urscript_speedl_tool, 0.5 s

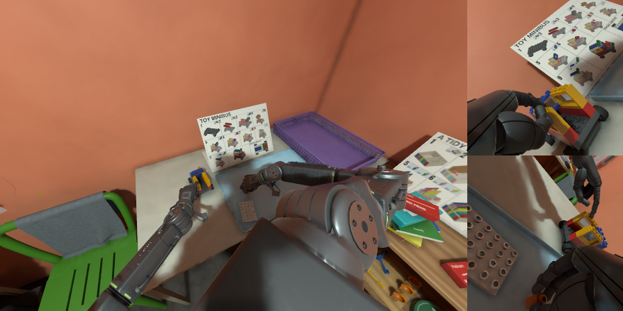R 70 636 422, -2 98 21, -100 -2 -2, 9, tips 12 28 105, 21 48 105, 5 51 105, -8 35 48, -18 34 43. L -173 604 382, -3 88 48, 5 48 -88, 0, tips 28 -66 79, 24 -92 102, 4 -34 54, -8 -32 49, -18 -31 46. Base. Head -50 44. Camera 1426, 0 69 72, 100 0 0

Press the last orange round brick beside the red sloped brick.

speedl(in_tool([-0.011, 0.005, -0.051, 0.00, 0.00, -0.01]), a=5) # right
rq_move(255) # right
set_thumb([0.000, 0.002, -0.001]) # right
set_index([-0.001, -0.002, 0.000]) # right
set_middle([0.000, -0.002, -0.001]) # right
set_ring([-0.002, 0.002, -0.002]) # right
set_little([0.000, 0.000, 0.000]) # right
speedl(in_tool([0.000, 0.000, 0.000, 0.00, 0.00, 0.00]), a=5) # left
rq_move(255) # left
set_thumb([0.000, 0.000, 0.000]) # left
set_index([0.000, 0.000, 0.000]) # left
set_middle([0.000, 0.000, 0.000]) # left
set_ring([0.000, 0.000, 0.000]) # left
set_little([0.000, 0.000, 0.000]) # left
set_base([0.000, 0.000, 0.000])
set_head([0.00, 0.00])
